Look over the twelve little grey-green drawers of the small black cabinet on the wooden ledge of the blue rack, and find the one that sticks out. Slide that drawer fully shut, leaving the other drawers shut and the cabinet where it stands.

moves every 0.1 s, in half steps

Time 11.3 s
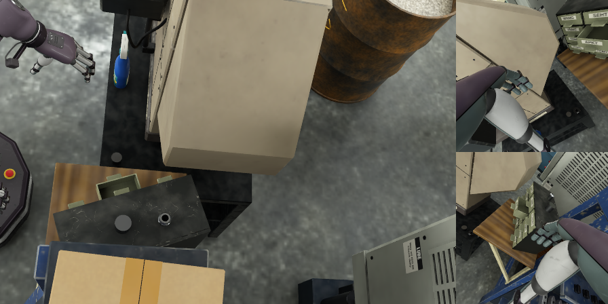C565 R427824340500600500600500500114t515476637i521609641m504609641r487610636l472611618e329822354 L466832426500600500400500500114t515524637i521391641m504391641r487390636l472389618e379816487

R498498502 L498498502
Lt508495502i500496499m500499500
Lt538472503i502482494m500491500r500495499l500499500
Lt566435490i503471487m500467495r498482496l497494496
Lt560404465i505461476m500459490r497467489l494487491
Lt516394447i503475482m500455478r496463483l489479483
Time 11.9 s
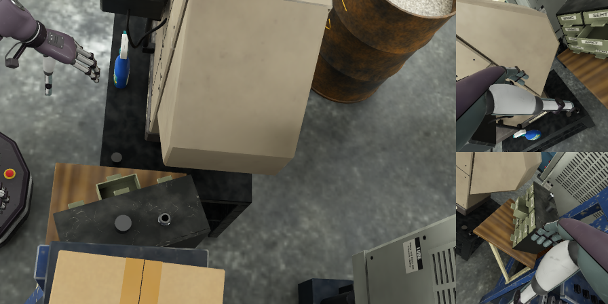C565 R427824339500600500600500500114t515476637i521609641m504609641r487610636l472611618e329822354 L466832426500600500400500500087t583462628i524359627m504359636r486370632l469385616e379816487

Lt482423456i502487490m500473483r497473484l490479481
Lt474460476i501492491m500489491r498486489l494490491
Lt485487494i501496496m500502501r499493493l498496496
Lt495503507i502508507m500534520r500512509l499501501
Lt490513516i503523519m501602515r504574526l502534518
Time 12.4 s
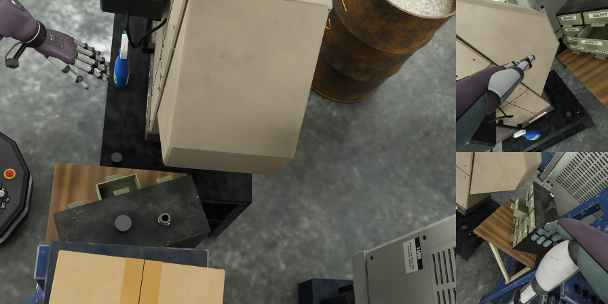C565 R427824339500600500600500500114t515476637i521609641m504609641r487610636l472611618e329822354 L466832426500600500400500500026t565385586i527345615m504343628r483344616l460368601e379816487

Lt481520518i503528521m502628463r508623490l512586508
Lt472518513i500527517m501590430r508606437l518597463
Lt475511506i500517509r505548424l514559437
Lt485509500i500508505l506514451
Lt493509495i501503502m500500492l502498482
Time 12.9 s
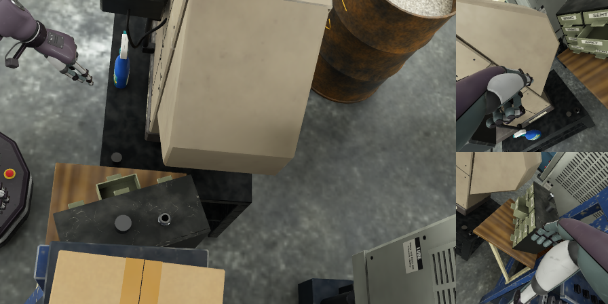C565 R427824339500600500600500500114t515476637i521609641m504609641r487610636l472611618e329822354 L466832426500600500400500500000t533403608i529380639m505470574r492471563l478471561e379816487

Lt502508497m500499493l501499495
L498510494496504498500i500502500
L500528480490510495500t501502500
L501550460483518491500t499501500
L502570444475524488500
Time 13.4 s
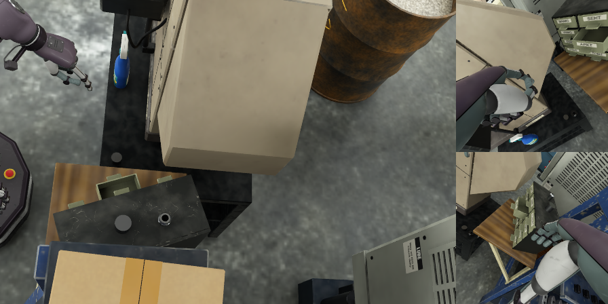C565 R427824339500600500600500500114t515476637i521609641m504609641r487610636l472611618e329822354 L466835423502600496400502505000t535411605i530382640m505469567r492470561l479470556e378816489

L506582430469530485500
L510588425465532485500
L516590421465534483500
L521590417465534483500
L529588416465534483500
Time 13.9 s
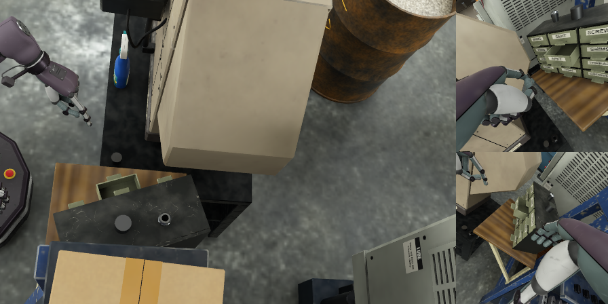C565 R427823340500600500600500500114t515476637i521609641m504609641r487610636l472611618e329822354 L469852406509596474404516525000t534411605i530382640m505469567r492470561l479470556e374816494

L537586415465532483500
L545578417465530485500
L548568424469530485500
L547554436473526488500
L546538452477520488500
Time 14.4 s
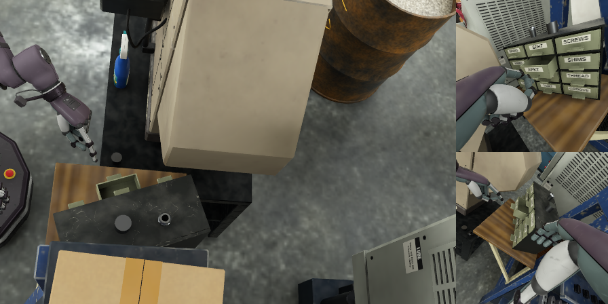C565 R427824339500600500600500500114t515476637i521609641m504609641r487610636l472611618e329822354 L478867388510587453414531539000t534411605i530382640m505469567r492470561l479470556e383817490

L535524467483512493500
L521510484490506495500
hold
hold
hold
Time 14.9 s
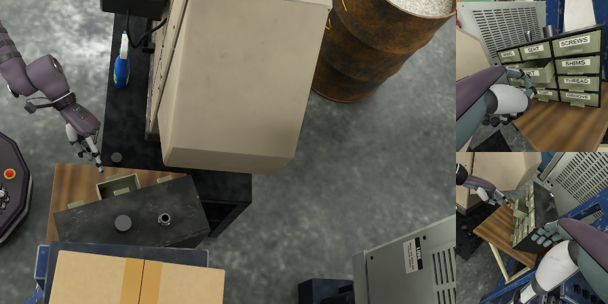C565 R427824339500600500600500500114t515476637i521609641m504609641r487610636l472611618e329822354 L483870384510583446417537541000t534411605i530382640m505469567r492470561l479470556e388819487

hold
hold
hold
L496498504
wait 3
L500498500
L505500486500502500500
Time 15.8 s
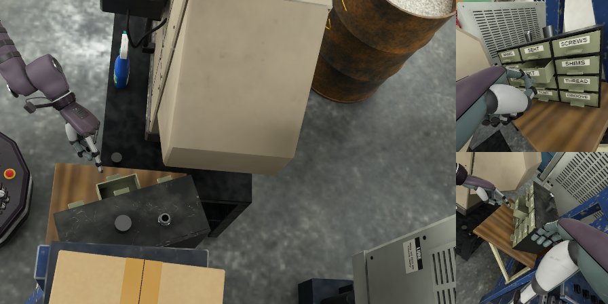C565 R427824339500600500600500500114t515476637i521609641m504609641r487610636l472611618e329822354 L483870384510583446417537541000t534411605i530382640m505469567r492470561l479470556e388819487

L512500471
L517502457
L518500451
L518498451
L518498453
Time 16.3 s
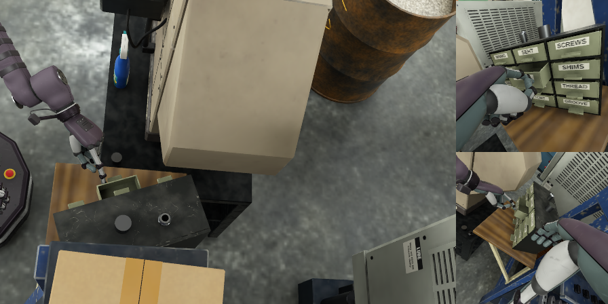C565 R427824339500600500600500500114t515476637i521609641m504609641r487610636l472611618e329822354 L486870375510584446417537542000t534411605i529383640m505469567r492470561l479470556e393820481

L518498453
L516498453
L515498457
L513496463
L510498475
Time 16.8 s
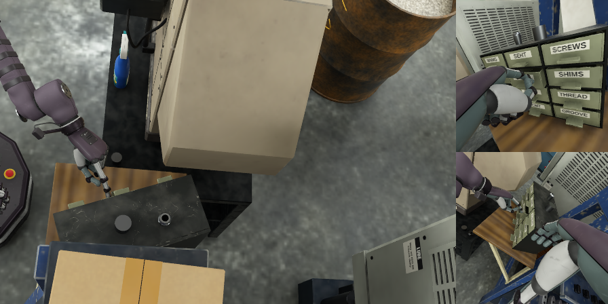C565 R427824339500600500600500499114t515476637i521609641m504609641r487610636l472611618e329822354 L490870366510584446417537542000t534411605i529383640m505469567r492470561l479470556e398822473

L505498482
L503498488
hold
L500498496
L500498498
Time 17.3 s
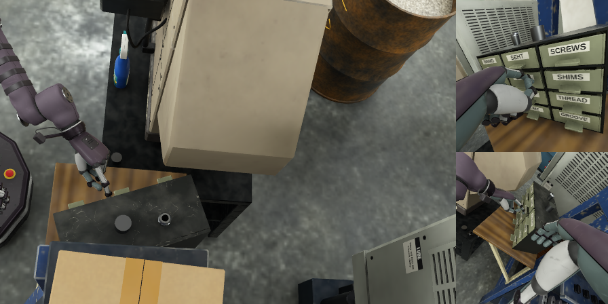C565 R427824339500600500600500499114t515476637i521609641m504609641r487610636l472611618e329822354 L491870363510584446417537542000t534411605i529383640m505469567r492470561l479470556e399823471

L500498498
L500498498
L500498498
L498498498
L498498498
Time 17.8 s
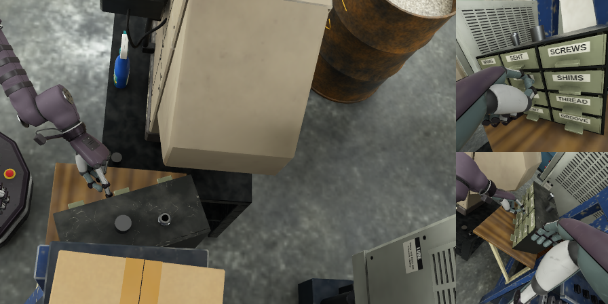C565 R427824339500600500600500500114t515476637i521609641m504609641r487610636l472611618e329822354 L491870363510583446417537542000t534411605i529383640m505469567r492470561l479470556e399823470

L498498498
Li501498500
hold
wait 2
L482498521
L462494543i502496498
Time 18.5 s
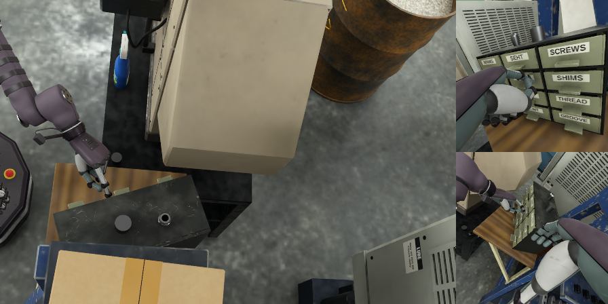C565 R427824339500600500600500500114t515476637i521609641m504609641r487610636l472611618e329822354 L490870364510583446417537542000t534411605i530382641m505469567r492470561l479470556e399823470

L436484567i501498499
L417476582i500501500
L403468587
L397464582i499501500
L404464571
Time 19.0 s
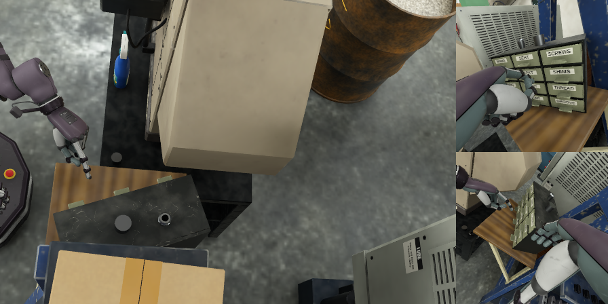C565 R427824339500600500600500500114t515476637i521609641m504609641r487610636l472611618e329822354 L474865379510583445417538542000t534411605i530382640m505469567r492470561l479470556e383817484

L417468556
L443478536
hold
hold
hold
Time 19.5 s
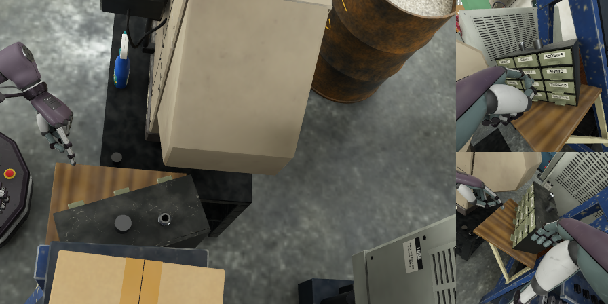C565 R427824339500600500600500500114t515476637i521609641m504609641r487610636l472611618e329822354 L465861385510583446417537542000t534411605i529382640m505469567r492470561l479470556e374816493

hold
hold
hold
hold
hold
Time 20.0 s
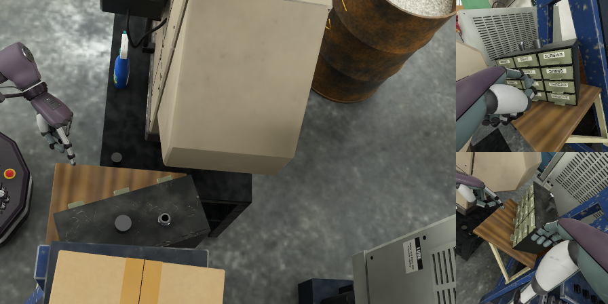C565 R427824339500600500600500500114t515476637i521609641m504609641r487610636l472611618e329822354 L465861385510583446417537542000t534411605i529382640m505469567r492470561l479470556e374816493

hold
hold
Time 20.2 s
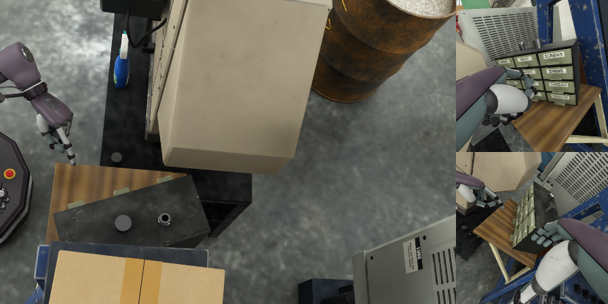C565 R427824339500600500600500500114t515476637i521609641m504609641r487610636l472611618e329822354 L465861385510583446417537542000t534411605i529382640m505469567r492470561l479470556e374816493

hold
hold
hold
hold
hold
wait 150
done
